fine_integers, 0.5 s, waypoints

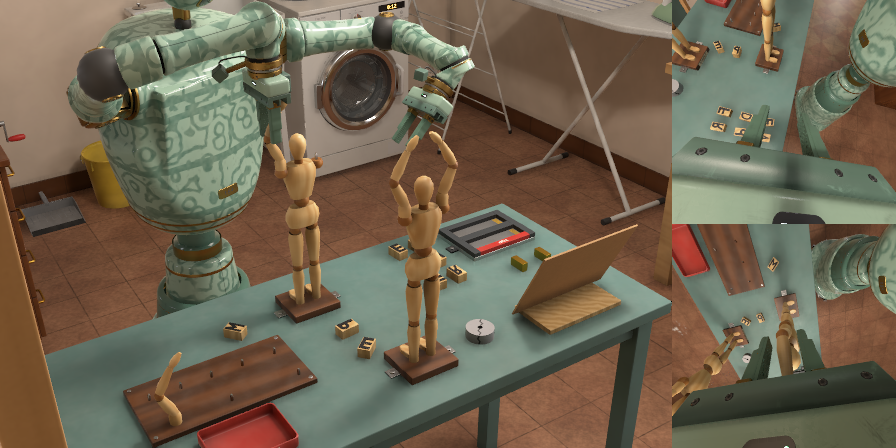R 441 -112 420, 0 1 -100, -95 30 0, 36. L 456 281 276, -15 -69 -71, -97 25 -3, 41. Base. Camera 1588 -1140 1049, -61 63 -48, 74 67 -4
44070,-11237,42043,-18530,25282,140,3603,45588,28112,27617,14974,-19621,6533,4103,0,0,0

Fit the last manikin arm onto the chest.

43401,-16262,42902,-18536,25283,125,3603,45585,28096,27619,14975,-19620,6532,4103,-5,-8,-2
